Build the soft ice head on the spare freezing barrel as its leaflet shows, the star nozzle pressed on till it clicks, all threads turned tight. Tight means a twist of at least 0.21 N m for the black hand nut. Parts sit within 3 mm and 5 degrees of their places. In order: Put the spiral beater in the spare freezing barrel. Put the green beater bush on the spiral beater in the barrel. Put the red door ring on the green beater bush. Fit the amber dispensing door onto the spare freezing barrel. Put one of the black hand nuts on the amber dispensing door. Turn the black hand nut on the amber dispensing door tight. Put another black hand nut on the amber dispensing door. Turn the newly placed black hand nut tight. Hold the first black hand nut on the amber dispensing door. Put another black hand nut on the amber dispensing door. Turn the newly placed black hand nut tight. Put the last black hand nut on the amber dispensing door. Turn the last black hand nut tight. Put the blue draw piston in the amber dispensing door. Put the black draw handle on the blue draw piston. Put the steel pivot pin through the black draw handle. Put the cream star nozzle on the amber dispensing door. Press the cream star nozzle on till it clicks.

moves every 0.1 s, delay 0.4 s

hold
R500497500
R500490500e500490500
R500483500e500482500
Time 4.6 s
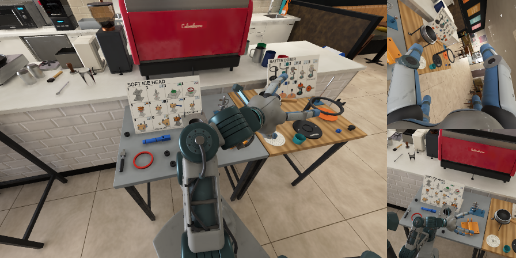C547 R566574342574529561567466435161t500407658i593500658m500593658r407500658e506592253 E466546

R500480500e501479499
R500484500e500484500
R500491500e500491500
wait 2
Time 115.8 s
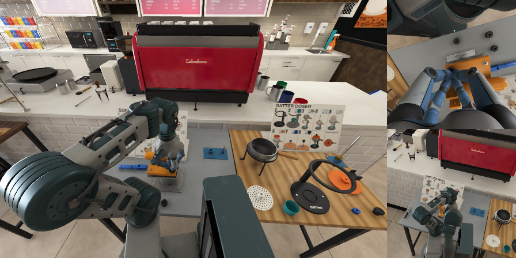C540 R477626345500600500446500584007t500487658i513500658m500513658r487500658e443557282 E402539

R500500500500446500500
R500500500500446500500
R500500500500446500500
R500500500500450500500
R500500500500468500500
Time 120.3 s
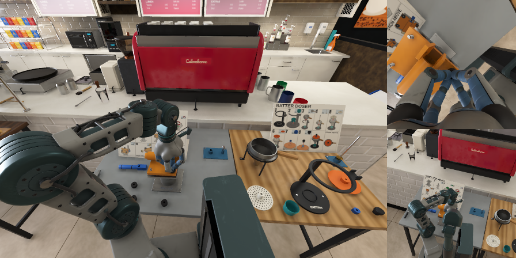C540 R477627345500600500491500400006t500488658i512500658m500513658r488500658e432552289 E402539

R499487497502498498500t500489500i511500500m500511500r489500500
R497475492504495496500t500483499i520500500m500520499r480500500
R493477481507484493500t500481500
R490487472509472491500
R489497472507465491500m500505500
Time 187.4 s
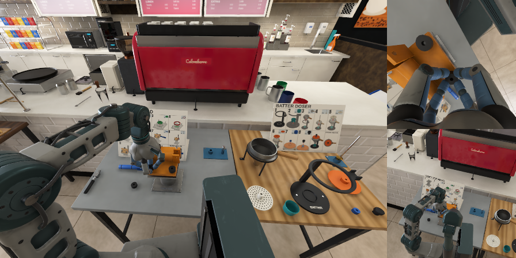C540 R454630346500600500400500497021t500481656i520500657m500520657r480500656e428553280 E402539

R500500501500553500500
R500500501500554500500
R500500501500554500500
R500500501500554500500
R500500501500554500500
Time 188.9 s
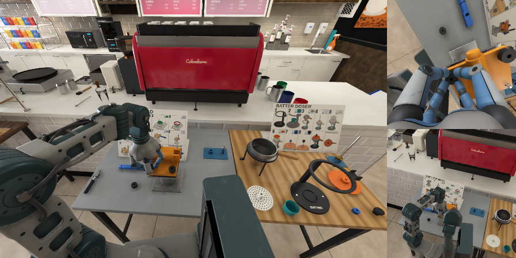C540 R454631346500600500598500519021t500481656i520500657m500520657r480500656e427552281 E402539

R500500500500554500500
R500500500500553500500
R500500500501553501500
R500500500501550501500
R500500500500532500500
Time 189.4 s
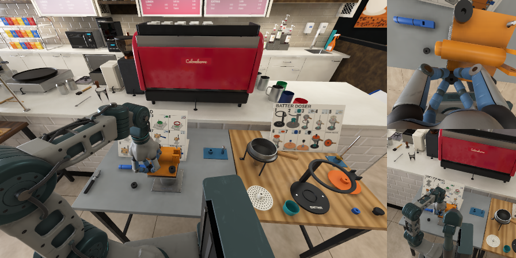C540 R454631346500600500570500428021t500481656i520500657m500520657r480500656e427552281 E402539

R500500500500512500500
hold
hold
R500500500500499500500t500519490i469500480m500467478r531500480
R500499500500494500500t500507497i488500495m500488494r511500495
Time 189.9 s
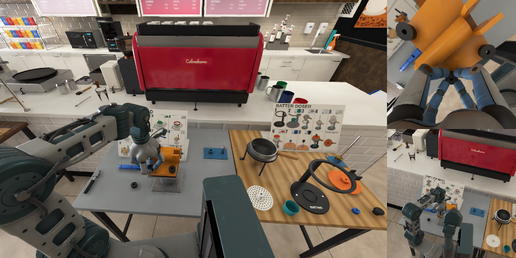C540 R454631346500600500500500400021t500481656i520500657m500520657r480500656e426552281 E402539

R500499500500476500500t500499500i501500500m500501500r499500500
R500499500500458500500t500497500i503500500m500503500r497500500
R500500500500449500500t500495500i505500500m500505500r495500500
R500500500500447500500t500492500i508500500m500508500r492500500
R500500500500447500500t500492500i508500499
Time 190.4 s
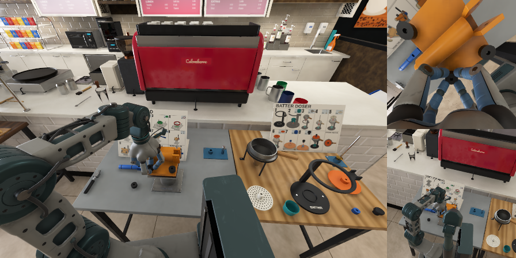C540 R454631346500600500507500400022t500480657i520500657m500521657r479500657e426552281 E402539

R500500500500447500500t500496501i505500500m500504500r496500501
R500500500500447501500i501500500
R500500500500447501500
R501500500500447500500
R500500500500447500500
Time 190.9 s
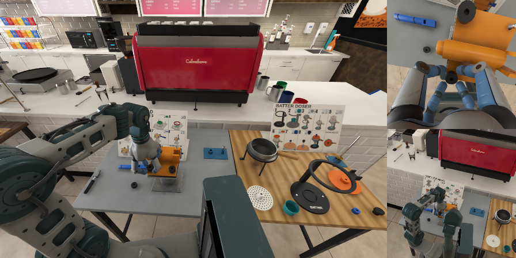C540 R454631346500600500585500447040t500470657i529500657m500529658r471500657e427552281 E402539

R500500500500447500500e503503498
R500500500500447500500
R500500499500447500500
R500500501500447500500
R500500501500447500500
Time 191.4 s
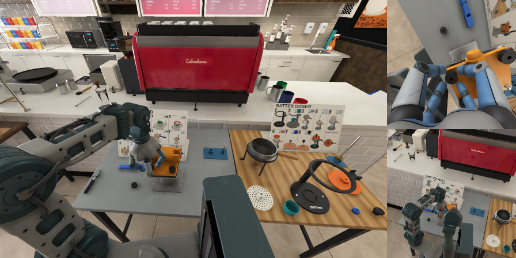C540 R454631346500600500591501540040t500471658i529500657m500530658r470500658e427552281 E402539

R500500499500448500500
R500500499500448500500
R500500500500447499500
R499499500501447499500
R499500500500447500500
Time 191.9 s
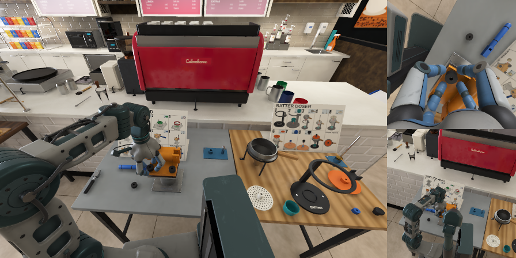C540 R454630346500600500517500598040t500471658i529500657m500530658r470500658e428553281 E402539

R500500500500447500500
R501500500500451500500
R500500500500469500500
R500500500500488500500
hold
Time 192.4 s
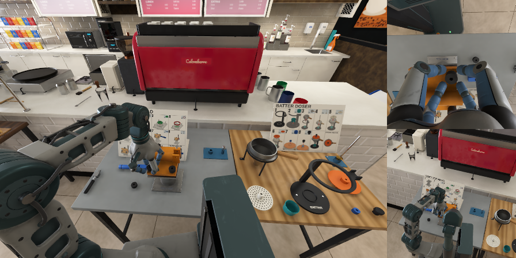C540 R454630346500600500428500570040t500471658i529500657m500530658r470500658e428553280 E402539

hold
hold
hold
Rt500512500i489500500m500488500r513500500
hold
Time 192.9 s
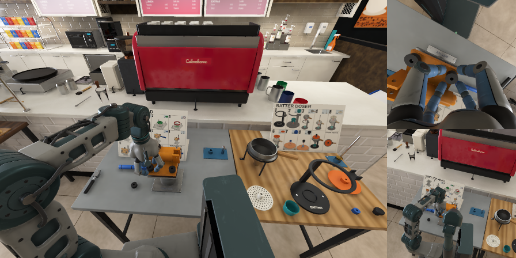C540 R454630346500600500408500538040t500471658i529500657m500530658r470500658e428553280 E402539

Rt500506499i492500500m500491499r509500499
Rt500508496i489500495m500489495r511500494
Rt500517490i475500486m500475485r525500485
Rt500526484i464500475m500464475r537500474
R500499500500512500500t500527482i461500471m500461471r539500471
R500499500500533499500t500527483r539500471
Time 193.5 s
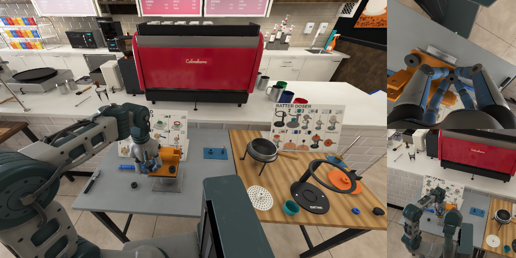C540 R454630346500600500408500538025t500478658i522500658m500522658r478500659e428553280 E402539

R500499500500548499500m500461471
R500499500500552500500t500526484
R500499500500553501500
R500499500500553500500
R500499501500553500500
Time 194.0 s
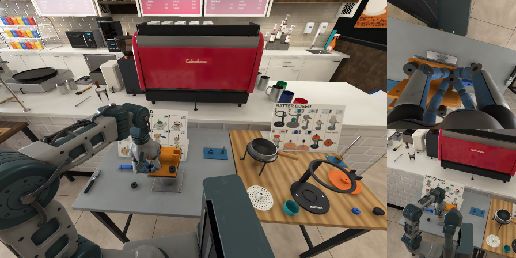C540 R454631346501600500424500565021t500481656i520500657m500520657r480500657e428553280 E402539

R500499501500554500500
R500499501500554500500
R500499501500553500500
R500499501500553500500
R500499501500553501500
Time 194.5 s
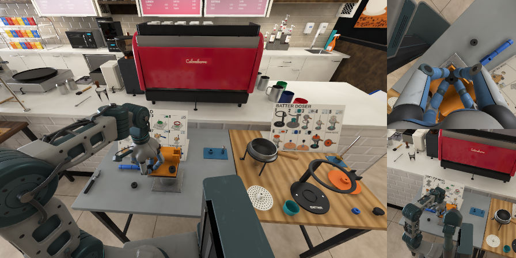C540 R454631346500600500511500599021t500480656i520500657m500520657r480500657e427552280 E402539

R500499500500553501500
R500499500500553500500
R500499500500554500500
R500499500500554500500
R501499500500553500500
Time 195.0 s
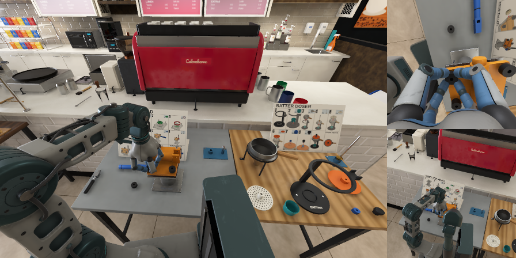C540 R454631346500600500589500546021t500481656i520500657m500520657r480500657e427552281 E402539

R501499500500553500500
R500499500501554500500
R500499500501554500500
R500499500500553500500
R500499500500553500500
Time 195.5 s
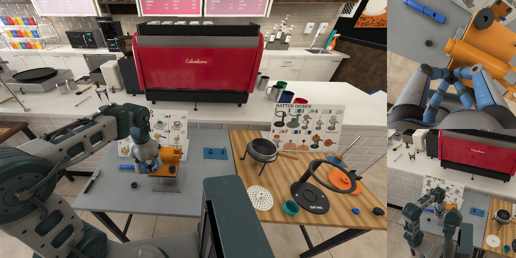C540 R454631346500600500587500451021t500481656i520500657m500520657r480500657e427552281 E402539

R500499500500541500500
R500499500500521500500
hold
hold
hold
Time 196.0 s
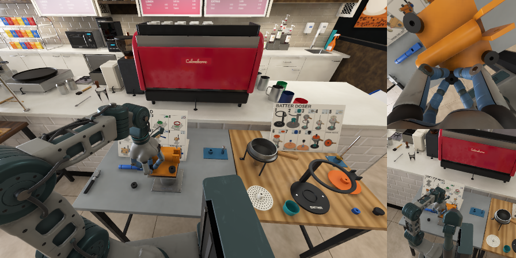C540 R454631346500600500510500400021t500481656i520500657m500520657r480500657e426552281 E402539

hold
hold
R500498499
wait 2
R500498499501498500500t500513493i478500488m500478488r522500488
R500498499501494500500t500501500i501500500m500501500r500500501
R500498500500476500500t500498500i502500500m500502500r498500500
R500498500500458500500t500496500i504500500m500504500r496500500
